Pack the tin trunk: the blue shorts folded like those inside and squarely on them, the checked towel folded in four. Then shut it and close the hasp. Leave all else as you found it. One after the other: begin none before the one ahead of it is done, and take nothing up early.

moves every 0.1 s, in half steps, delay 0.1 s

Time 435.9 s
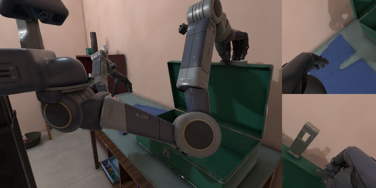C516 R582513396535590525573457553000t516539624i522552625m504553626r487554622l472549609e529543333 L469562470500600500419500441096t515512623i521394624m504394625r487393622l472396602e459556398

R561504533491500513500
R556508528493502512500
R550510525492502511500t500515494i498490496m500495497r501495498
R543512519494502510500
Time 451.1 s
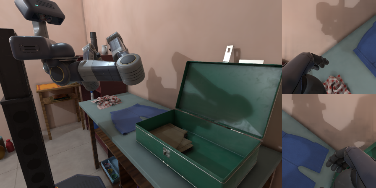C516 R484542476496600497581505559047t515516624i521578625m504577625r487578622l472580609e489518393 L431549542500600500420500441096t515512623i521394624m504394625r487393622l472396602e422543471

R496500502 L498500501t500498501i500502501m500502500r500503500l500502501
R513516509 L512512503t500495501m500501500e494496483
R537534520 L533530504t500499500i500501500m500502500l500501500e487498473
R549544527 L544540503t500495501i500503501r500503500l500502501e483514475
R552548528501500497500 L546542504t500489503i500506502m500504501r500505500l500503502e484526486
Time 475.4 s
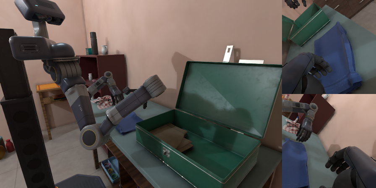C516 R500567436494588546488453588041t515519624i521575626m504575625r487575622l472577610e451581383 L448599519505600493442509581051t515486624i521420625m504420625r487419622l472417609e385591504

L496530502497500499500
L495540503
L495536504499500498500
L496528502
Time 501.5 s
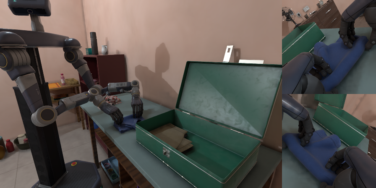C516 R459610473532595501580474446025t516532622i521569625m504574624r487574622l472576609e378576420 L484610492495597475483524596027t516468622i521428625m504424624r487425622l472423609e410574529

R499498498497500495500t500504500m500494500r500493500l500493500 L498498496495500498500t500495499i500507499m500506500r500507500l500507500
R501500497495500494500t499498502i500497500r500494500l500494500 L498498496493500499500t499501501m500505500r500507500l500507500
R501500497495500494500t499497502i500499501l500496500 L498500496493500499500t499503502i500502500m500503500
R501500497495500494500t499499501i500498501m500498500r500496500l500496500 L498500496493500499500t499501501i500502500m500502500r500504500l501504500
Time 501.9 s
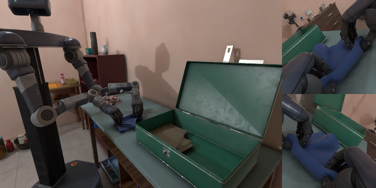C516 R459610472536593499579469447014t516537621i521564624m504568624r487566622l472568609e378576421 L484610491496596471483528594014t516462621i521435624m504432624r487433622l472432609e409574529

R501502497496500493500m500497500 L500500496493500499500m500502500r500503500
R501500497496500493500t500502500i500497500r500497500l500497500 L500500496492500497500t500498500i500503500m500502500r500503500l500502500
R503500496497500495500t500504499i500496499m500497500r500497500l500497500 L500498496490500498500t500492498i500505499m500504500l500502500
R503500496t500506498i500495499m500497500 L497500495490500498500t501489496i500507498m500504499r500502499
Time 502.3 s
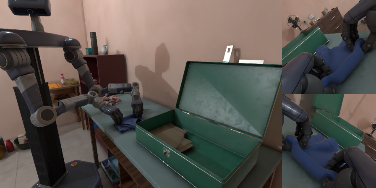C516 R460610472541591496577463448011t516537622i521562624m504564624r487562622l472563609e377576421 L484610490497593464484535592012t516463622i521437624m504434624r487437622l472435609e409574529

R502500495t500511496i500493498m500495499r500497500l501498500 Lt501484494i499510497m500506498r500503499l500502500
R502500495t501513496i499492498m500495499 L497500495t501484493i499510497m500506498l500502500
R503500496t502518492i499489496m500494498l500499500 L499500494t501484494i499511497m500506499r500502500
Rt501517493r500498499l500498500 L499500494t502484493i500512496r500502500l500501500
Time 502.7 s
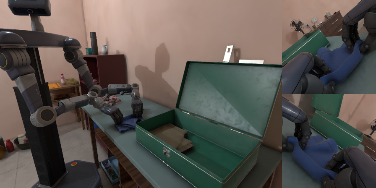C516 R461610471541591496577463448006t517540622i521560624m504561624r487559622l473561609e377576420 L484610489498592462484538591005t516458620i521438624m504438624r487439621l472437609e409574529

Rt501515494i500490497 Lm500505498r500502500l500502500
Rt501513495 L499500498t501486494i500512496m500505498r500503500l500502500
R499500498t501516494i500489497m501494499r500498500l500499500 Lt501485493i499513496m500506498l500502500
Rt501517493i499488496l500499500 Lt501483493i499514496
Rt501519491i499486495m500493498l500498500 Lt502482492m501506498
Rt502521490i499485495m500493497r501498500 L499500498i499515495m501507498l500501500
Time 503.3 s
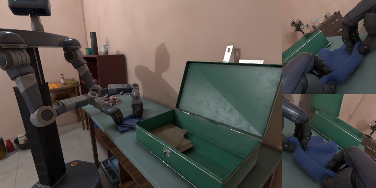C516 R461610471541591496577463448004t517541622i520560625m504560625r487557622l472558609e377576420 L484610488498592462484538591004t517458621i521439625m504439624r487442622l472440609e409574529

Rm500493497 Lt502481491r500502500
Rl500499500 Ll500501500
Rt502522490i500485494m500492497r500498500 Lt502480491l500501500
Ri500484494l500499500 Li500516495
Lr500502500
Rm501492497l500499500 Lm500508497l500501500
Lt502479490i499516494
Lr501502499l500501500
Rr500498499
R499498498 L499498498i499517494
R502480495 L500482496m501508497
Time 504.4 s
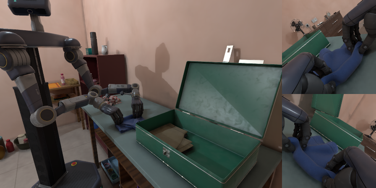C516 R461610471541591496577463448004t517541622i521559625m504559625r487555622l472556609e377576420 L484610488498592462484538591003t517458622i521439625m504440625r488444622l472443609e409574529

R505462491t502523489 L503462492
R505452491 L505452491t501478490r500502500l500501500
R505450491e516490492 L505450491
R506450490e520490490 L504450489m500508497
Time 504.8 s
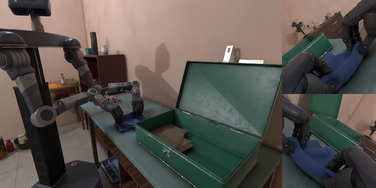C516 R462602469541591496577463448004t517541622i521559625m504559625r487554622l472556609e379575419 L485602487498592462484537591003t517458622i522440626m504441625r488445622l472444609e411573528

R506452490 L505450488t501477489
R505452488i499484494 L505452488i498517493r500502499
R506452486 L507452488l501501500
R508454485 L509452487m501509496
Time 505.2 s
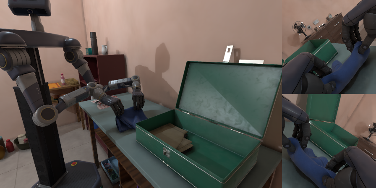C516 R464590466541591496577463448004t517541622i521559625m504559625r487554622l472556609e382573418 L487590484498592462484537591003t517458622i521440626m504441625r488446622l472444609e414571527

R510454484497498499500m500492497 L510452484500498500500
R513454480 L509454482t502477489
R512454479500498500500l500499500e520486486 L511454481
R512454479e519484484 L511454481500498500500
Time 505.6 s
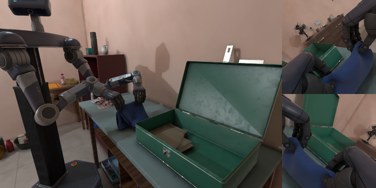C516 R467581463541591495577462449004t517541622i521559625m504559625r487554621l472556609e386571416 L490581481498592462483537591003t517458622i521440626m504441625r488446622l473445609e419568526

R511454481r500499500 L511454481
R509454482500498500500 L510454484499498498500
R508454485 L507454488499498498500
R507454488i499483494 L504452489
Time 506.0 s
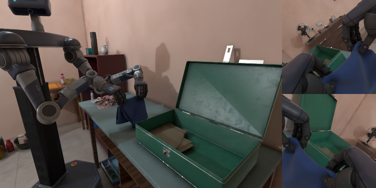C516 R470572459541591496578463450004t517541622i521559625m503559625r487553622l472555609e390568414 L493572477499592462482537591003t517458622i521440626m505441625r488446622l473445609e423565524

R503452492500498500500t502524489 L501454493500496500500
R501452493500492500500m501492497 L496452500500490500500
R503452492500484500500r500499500e514484480 L491450504500486500500
R502450490499482498500m501491496l500499500e513482476 L488450503498484501500
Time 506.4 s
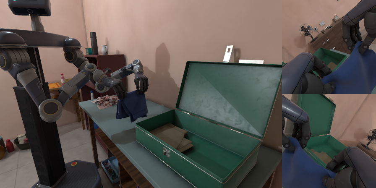C516 R471561457541591498580463454004t517541623i520559626m504559625r487553622l472555609e394564412 L493561476501592462477537590003t517458622i521440626m505441625r488446622l473445609e424563523

R499448489499482498500t502525488i500482493e511482477 L488450503498482501500
R499450489500482500500 L487450504500480500500
R502452490500482500500 L484452503500482500500
R502456490502482499500 L486456503500482500500
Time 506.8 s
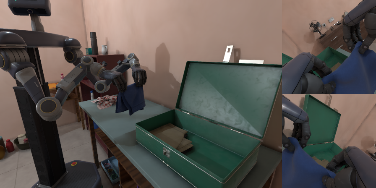C516 R472551455541591503586462465003t517541623i520559626m504558625r487552622l472554609e396560407 L491551477506592462465538586003t517458622i521440626m505441625r488446622l473445609e424563522

R500460491502482499500 L486460503500482500500
R500464491500482500500 L485464501500482500500
R500468491500482500500 L483468502500482500500
R500470491500482500500 L482470504500482500500
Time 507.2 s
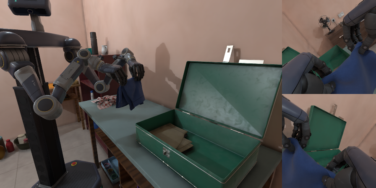C516 R473542453540591510590462479003t517541623i519559626m504558625r487552622l472554609e397558403 L488542478512592463452538579003t516458622i521440626m505441625r488446622l473445609e424563521

R499470494500482500500 L481472503500482500500
R497472495500480500500 L481472503500482500500
R497474495500482500500 L479474503502482499500
R497478495500482500500e501486479 L479476503502482499500
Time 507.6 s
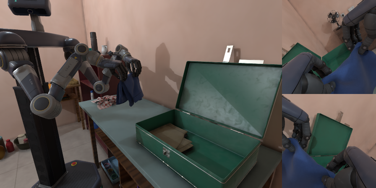C516 R473536452538591516592462492003t518541623i519559626m504558625r487552622l472554609e397555400 L484536478517592466441538572003t516458622i521440626m505441625r488446622l473445609e423564519

R496480497500482500500e499486480 L479480503500482500500
R496482497502482499500 L479482503500482500500
R496484497502482499500 L479484503500484500500
R496490497500490500500 L486490503500490500500
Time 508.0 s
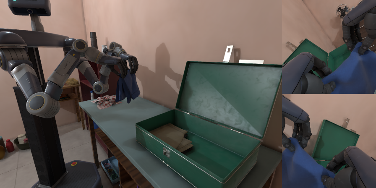C516 R472532451536591521592462505003t518541623i519559626m504558625r487552622l472554609e397553396 L480532479521592468432538563003t516458622i521440626m505441625r488446622l473445609e422564518

hold
hold
hold
hold
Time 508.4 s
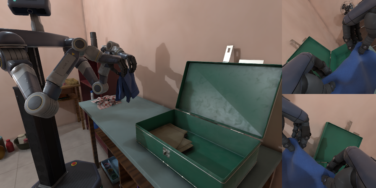C516 R472532451536591522592462506003t518541623i519559626m504558625r487552622l472554609e397553396 L480532479522592468431537562003t516458622i521440626m505441625r488446622l473445609e422564518

hold
L497498499
hold
hold
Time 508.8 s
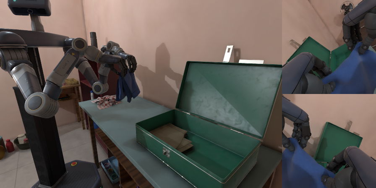C516 R472532451536591522592462506003t518541623i519559626m504558625r487552622l472554609e397553396 L480532479522592468431537562003t516458622i521440626m505441625r488446622l473445609e422564518

hold
hold
R498498501
hold
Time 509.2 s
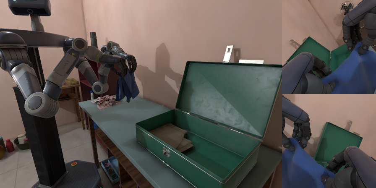C516 R472532451536591522592462506003t518541623i519559626m504558625r487552622l472554609e397553396 L480532479522592468431537562003t516458622i521440626m505441625r488446622l473445609e422564518

hold
hold
hold
hold
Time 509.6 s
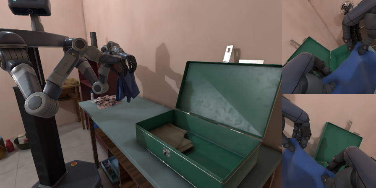C516 R472532451536591522592462506003t518541623i519559626m504558625r487552622l472554609e397553396 L480532479522592468431537562003t516458622i521440626m505441625r488446622l473445609e422564518

hold
hold
hold
hold
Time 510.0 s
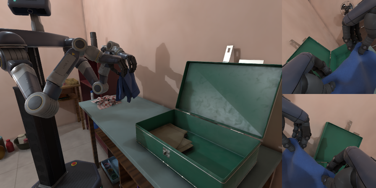C516 R472532451536591522592462506003t518541623i519559626m504558625r487552622l472554609e397553396 L480532479522592468431537562003t516458622i521440626m505441625r488446622l473445609e422564518

hold
hold
hold
hold
hold
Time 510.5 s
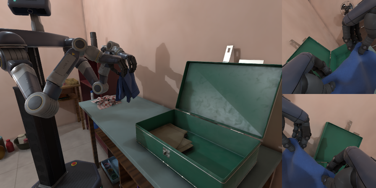C516 R472532451536591522592462506003t518541623i519559626m504558625r487552622l472554609e397553396 L480532479522592468431537562003t516458622i521440626m505441625r488446622l473445609e422564518

hold
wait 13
B500499500
B502496503
B504491507
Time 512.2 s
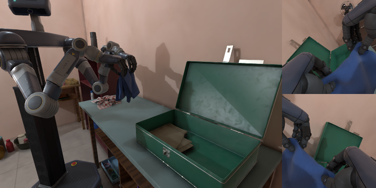C516 R472532451536591522592462506003t518541623i519559626m504558625r487552622l472554609e397553396 L480532479522592468431537562003t516458622i521440626m505441625r488446622l473445609e422564517

B507485511
B510479515
B513473520
B515468524
